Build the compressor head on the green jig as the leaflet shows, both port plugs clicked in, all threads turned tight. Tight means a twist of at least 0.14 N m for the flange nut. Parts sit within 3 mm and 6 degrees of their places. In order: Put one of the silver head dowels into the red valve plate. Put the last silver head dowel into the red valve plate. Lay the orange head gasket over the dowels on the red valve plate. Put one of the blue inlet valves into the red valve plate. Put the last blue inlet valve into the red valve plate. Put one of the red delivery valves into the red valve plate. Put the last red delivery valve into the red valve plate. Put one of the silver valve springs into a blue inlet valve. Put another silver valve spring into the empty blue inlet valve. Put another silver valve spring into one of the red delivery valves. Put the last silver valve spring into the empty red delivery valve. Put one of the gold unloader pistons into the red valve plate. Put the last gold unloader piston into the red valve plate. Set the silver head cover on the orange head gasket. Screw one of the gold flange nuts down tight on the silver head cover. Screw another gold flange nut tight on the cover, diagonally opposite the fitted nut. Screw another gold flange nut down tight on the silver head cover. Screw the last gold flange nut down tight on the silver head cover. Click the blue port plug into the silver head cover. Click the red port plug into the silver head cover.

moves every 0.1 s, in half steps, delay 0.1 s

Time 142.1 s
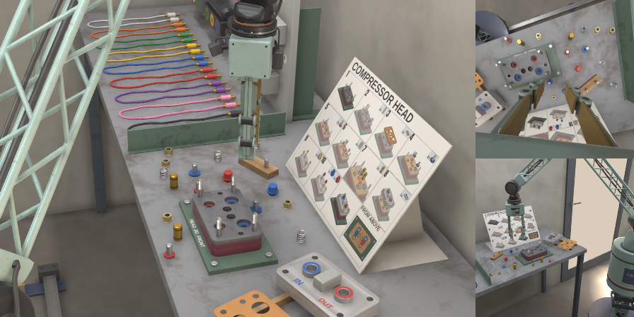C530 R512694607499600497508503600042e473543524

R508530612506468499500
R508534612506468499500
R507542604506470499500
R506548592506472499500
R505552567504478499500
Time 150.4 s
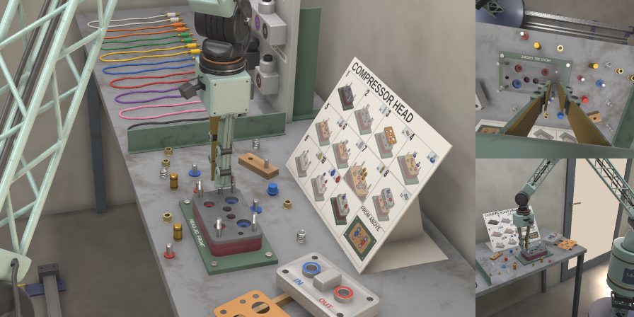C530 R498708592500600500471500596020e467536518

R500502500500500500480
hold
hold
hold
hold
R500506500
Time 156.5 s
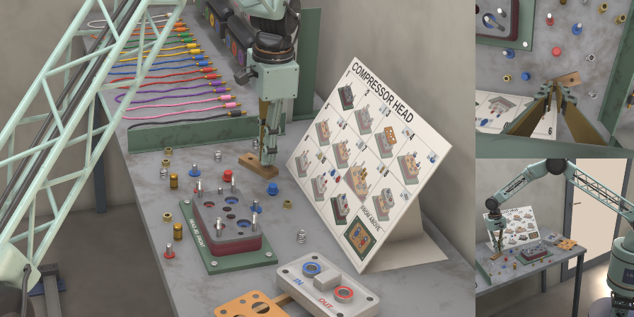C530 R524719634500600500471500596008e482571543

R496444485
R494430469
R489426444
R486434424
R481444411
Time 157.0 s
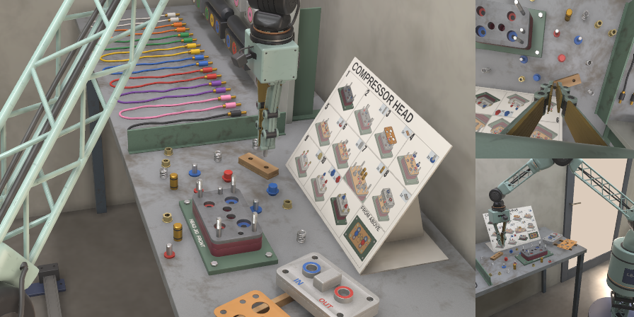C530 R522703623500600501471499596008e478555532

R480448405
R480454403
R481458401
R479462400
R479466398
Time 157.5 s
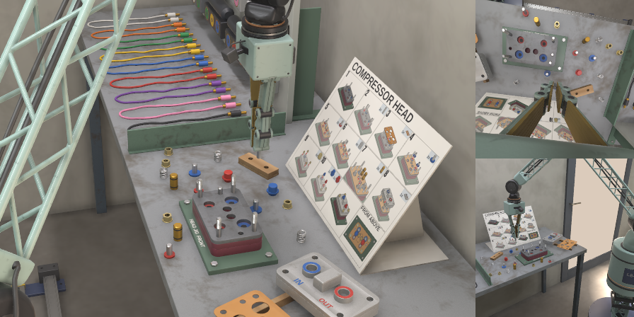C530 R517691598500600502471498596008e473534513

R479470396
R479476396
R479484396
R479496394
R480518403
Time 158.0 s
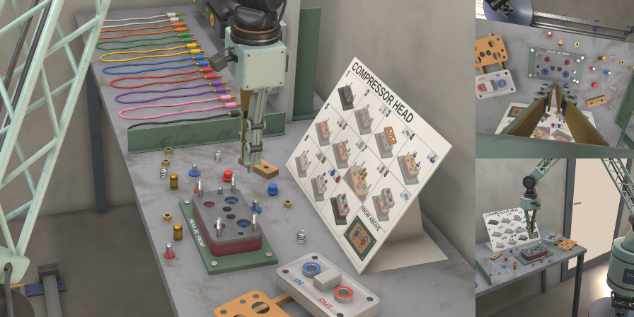C530 R511686571500600502471498596008e468520495

R483540415
R488564440
R491574461
R496572481
R499558492
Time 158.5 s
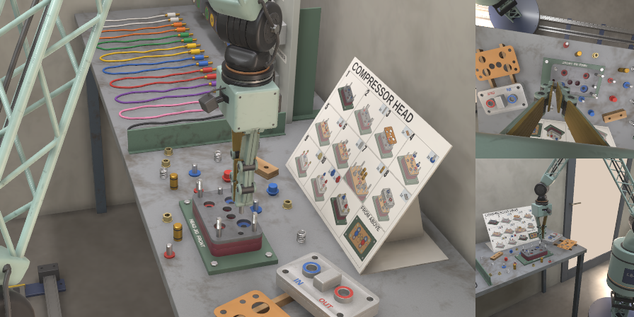C530 R508701557499600500471500596008e472522496

R500540498
R500524500
R500510500
hold
hold
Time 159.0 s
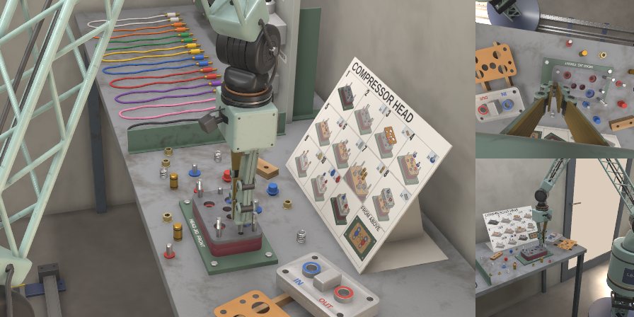C530 R508707556500600500471500596008e474525500

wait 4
R500502502
R500506502
R500514500
R500522500
R500528500
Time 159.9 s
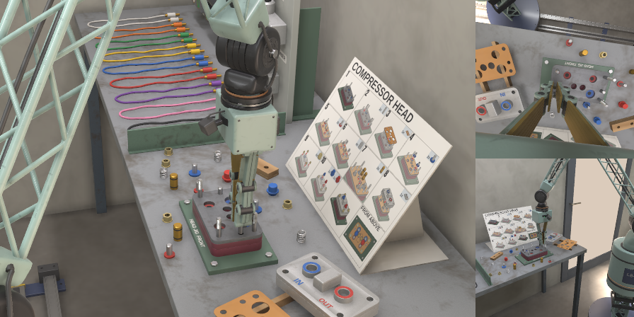C530 R509709557499600500471500596008e475526501

R500528500
R500530500
R500528500
hold
R500518500
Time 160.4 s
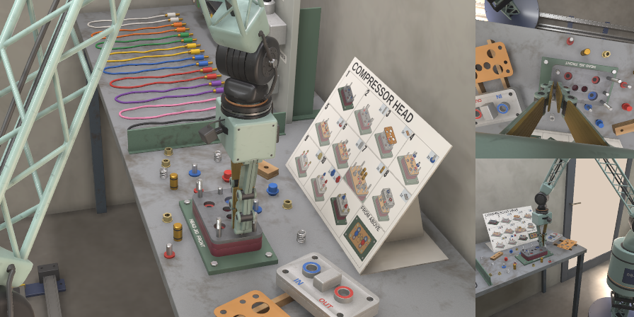C530 R509712557499600500471500596008e476528503

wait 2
R500508500
R500500500500500498512
hold
R500500500500500500500
hold
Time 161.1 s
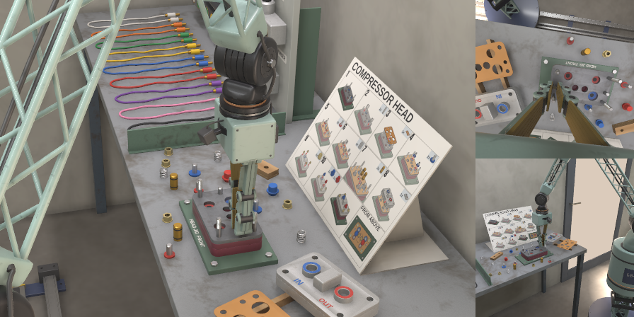C530 R509713557500600500471500596020e476528503

R498496500
R498486500
R500476500
R500474500
R500480500
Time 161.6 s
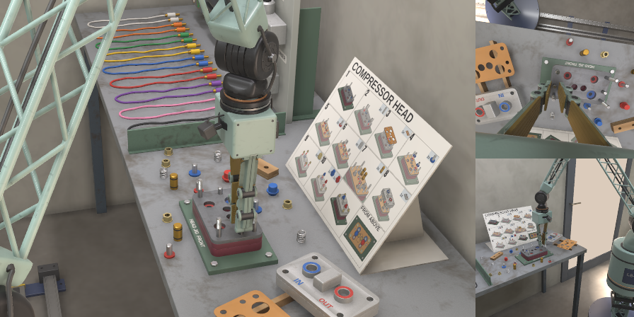C530 R509708557500600500471500596020e474526501

R500490500
hold
hold
R500500500500500500480
hold
hold
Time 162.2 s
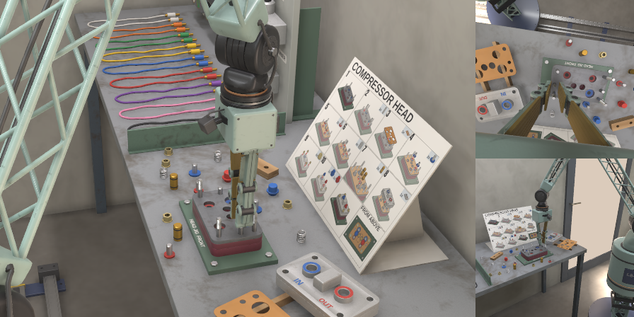C530 R508707557500600500471500596019e474525500

hold
hold
hold
R500502500
R500508500
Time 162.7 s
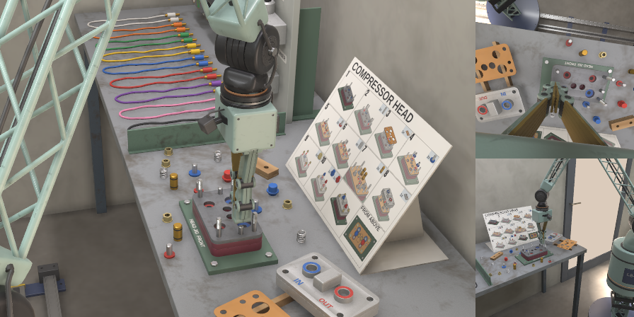C530 R508707557500600500471500596000e474525500

R500514500
R500518500
R500520500
R500520500
R500520500
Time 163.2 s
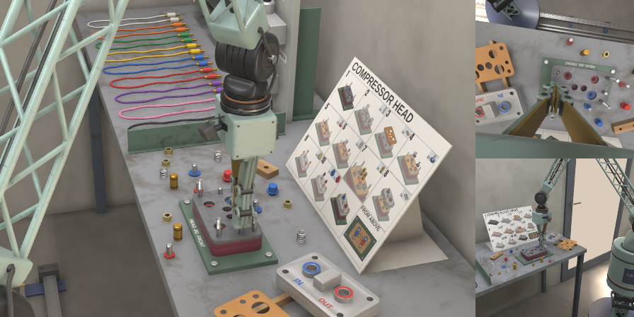C530 R509711557500600500471500596000e475527502

R500524500
R500526500
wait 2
R500512500
R500500500
R500486498
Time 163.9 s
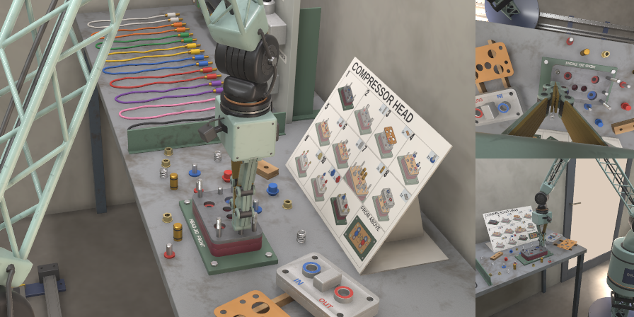C530 R509711557500600500471500596000e475527502

R501472496500502500540
R500454486500518500540
R500448472500536500540
R499458445500552500540
R500480421500562500540
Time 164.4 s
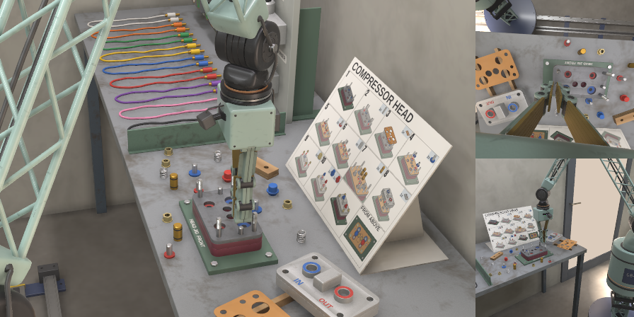C530 R508702553500600500488500599022e472520493

R500504407498570500540
R499516401498572500540
R499528401498574502540
R498534403498574502540
R499538413496568499535
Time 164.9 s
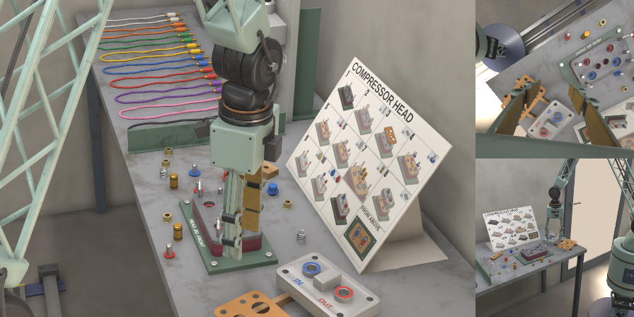C530 R508705528500600502550499587094e475516482

R499540427496560499500
R499542447496542499500
R500540466496524501500
R500532486
R501522496498502500500
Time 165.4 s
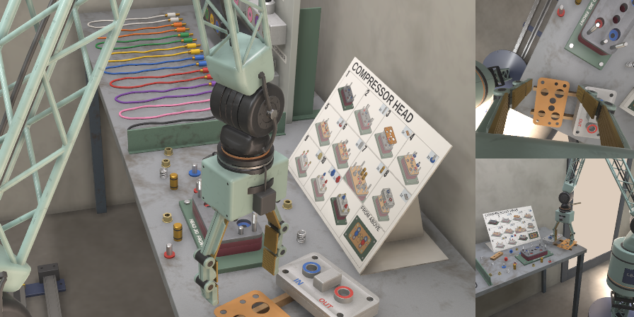C530 R508715514500600501580500560122e483520484

R498510500
hold
R500500500
hold
hold
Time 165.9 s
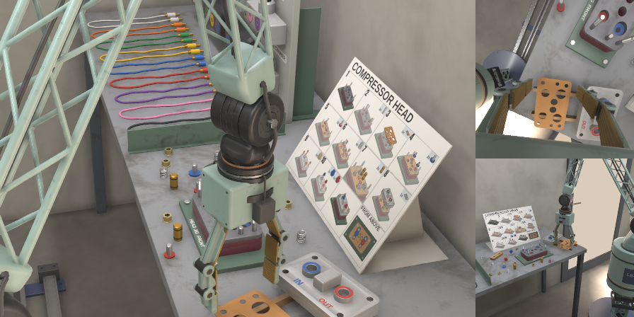C530 R508717513500600500580500560122e483520485

hold
hold
R500508500
R500516500
R500524500
R500528498
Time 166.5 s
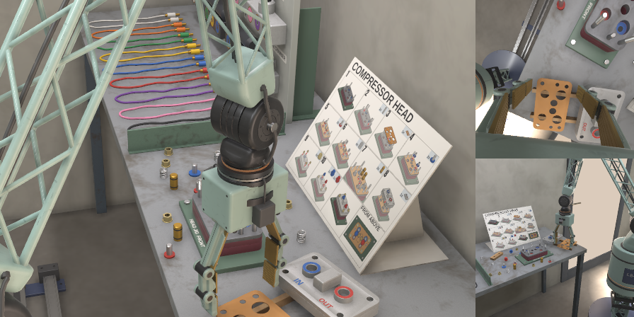C530 R508720513500600500580500560122e485522487

R500524498
R500516500
R498506500
R500504500
hold
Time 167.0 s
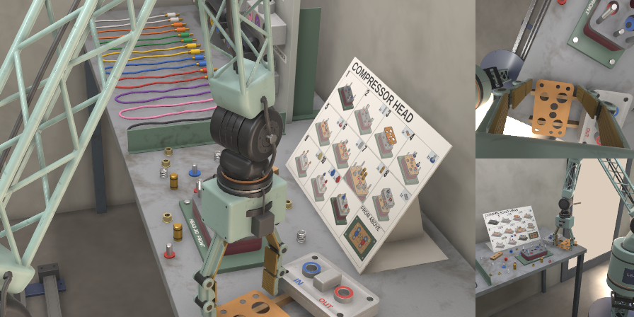C530 R508724513500600500580500560122e488525490

hold
R500500500500500500460
R500500500500500500460
R500500500500500500460
R500500500500500500460
R500500500500500500490
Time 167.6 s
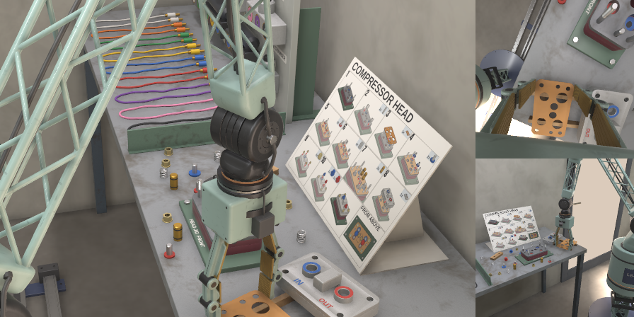C530 R508724513500600500580500560103e488525490

R500500500500500500490
R500500500500500500490
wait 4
R500490500
R499474504
R498452516500504500500
R496436534498506500500
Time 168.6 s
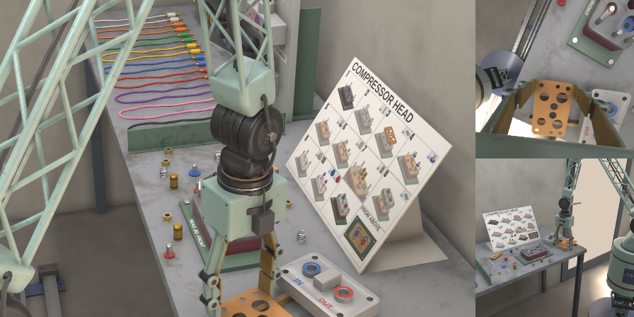C530 R508720514500600500580500560103e484522487

R490432561498510500500
R487440585498512500500
R485452603500514502500
R484460611502514502500
R483468615504514501500
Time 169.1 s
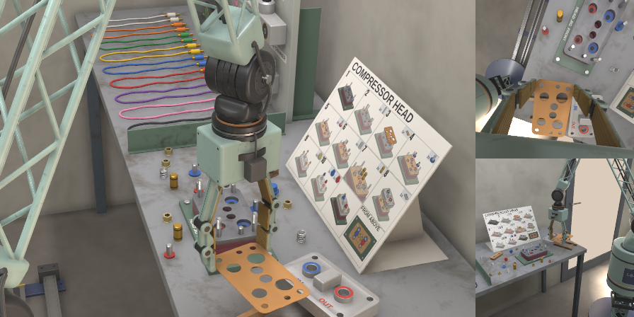C530 R505705533500600498586501551103e471517488

R481474615504514501500
R481480615504514501500
R481482615504512502500
R483486617504512501500
R483490617504514501500
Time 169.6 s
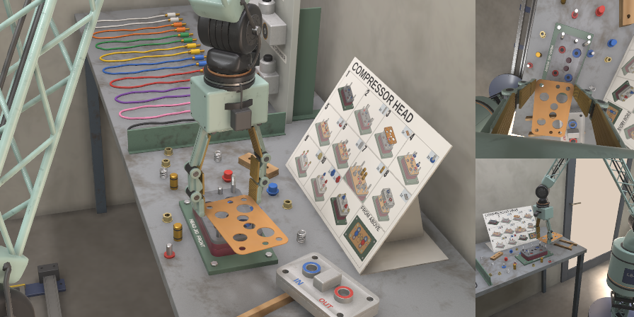C530 R501698562500600498592501540103e466522500

R483496613504514501500
R484504605506512501500
R487518585506510501500
R490528561
R496530534504504501500
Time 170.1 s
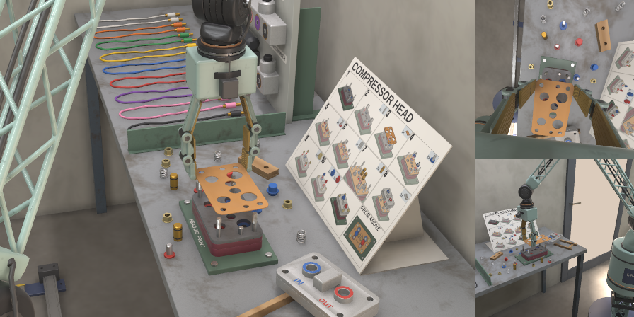C530 R497699588500600498595501530103e464531514

R498524512
hold
R500506498
hold
hold
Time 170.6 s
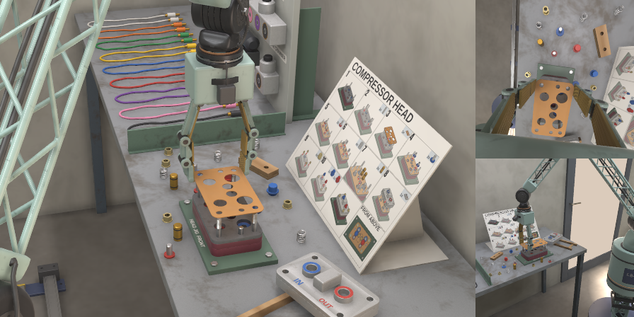C530 R496703590500600500596500529103e465533515

hold
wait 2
R500506502498500498500
R500510502496500498500
R500512502
R500510500
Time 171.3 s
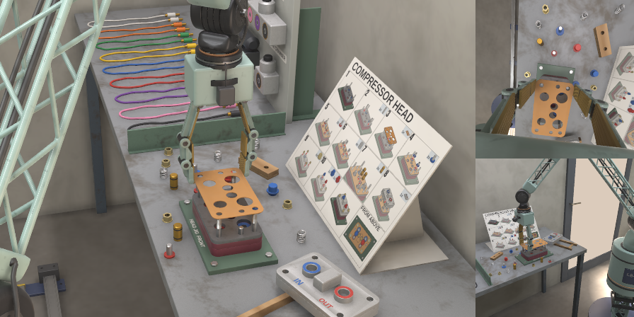C530 R496704591501600498596500529103e465534517

R500510500
R500514500
R500516500
R500522500
R500528500502500498500
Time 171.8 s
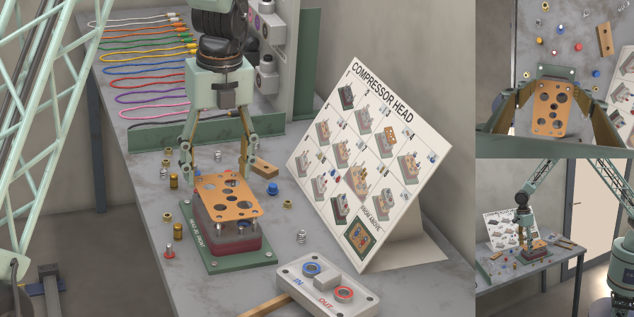C530 R496706591499600498596502529103e466536519

R500530500
R502532500
R502532500502500496500
R500532500
R500528500
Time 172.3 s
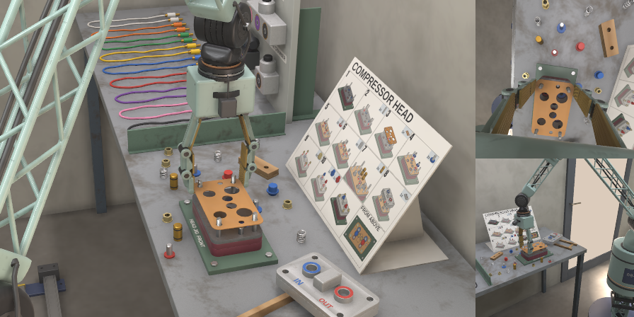C530 R496711591498600499596502529103e467538520

R500526500
R502522500
R500518500
hold
hold
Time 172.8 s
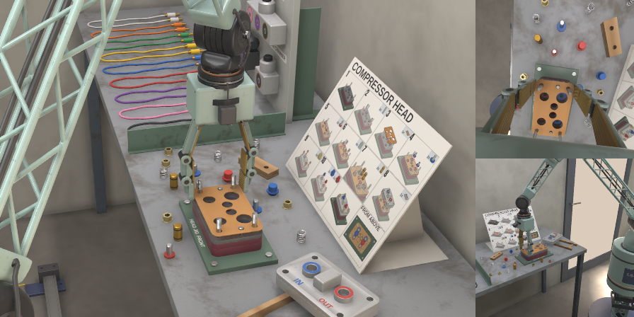C530 R496714591498600499596502529103e468539521

hold
R500506500
R500502500501500496510
R500502500501500496509
hold
hold
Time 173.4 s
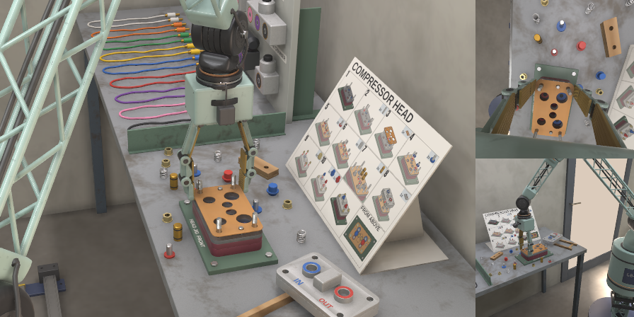C530 R496714591500600499596500529103e467538521

hold
hold
R502498498
R502490496
R503484492
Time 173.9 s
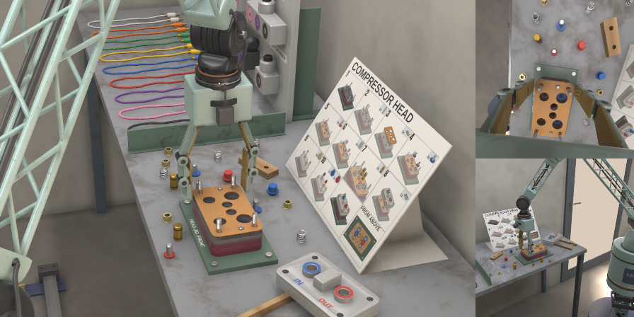C530 R496714590500600499596500529112e467538521

R501486494
R500494498
hold
R500500500500500502479
hold
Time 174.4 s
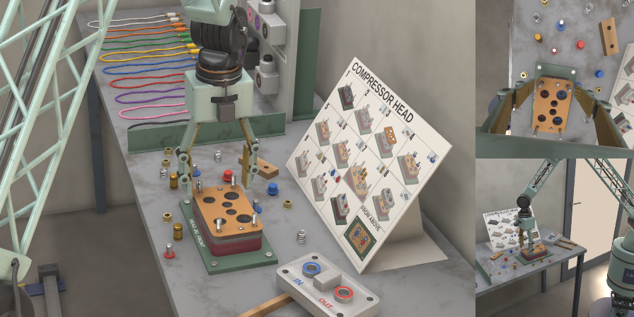C530 R496711590500600500596500529112e467537520

hold
hold
hold
hold
R500502500
R500508500
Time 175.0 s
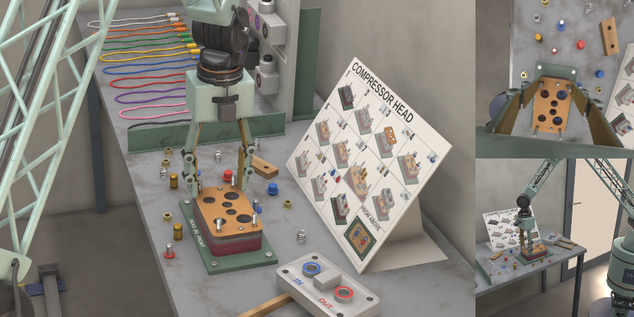C530 R496711590500600500596500529091e467537520

R500514500
R500518500
R500524500
R502526500
R502524500
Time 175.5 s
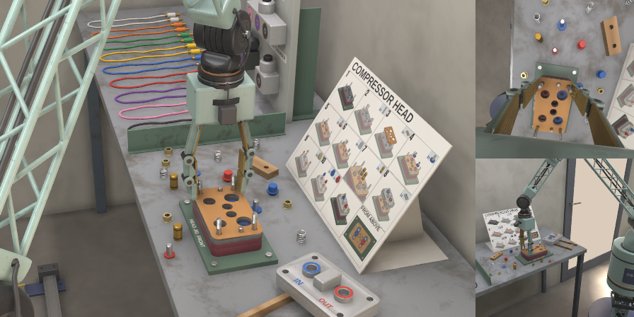C530 R496714589498600500596502529092e468538521

R502520500501500496500
hold
hold
R500510500500500498503
R500498500
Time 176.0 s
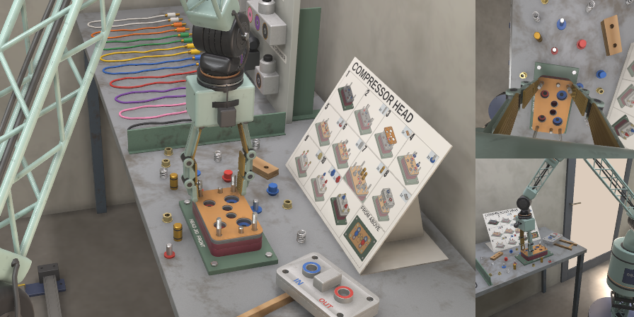C530 R497714590499600500596501529091e467538521

R500484500
R500466500
R500438502
R499418504500500500460
R494416513500500500460
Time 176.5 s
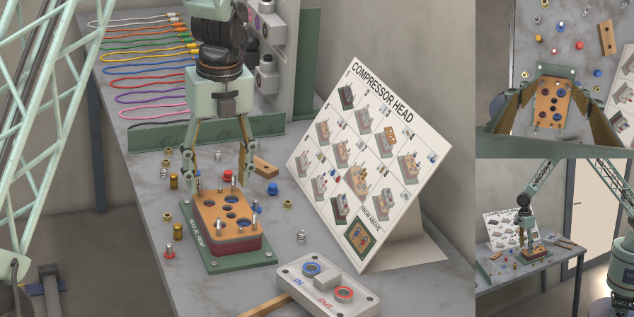C530 R496705590500600500596500529096e464532515

R490430529498500500460
R481462554498500502460
R474490577498500502464
R470520593
R467536597
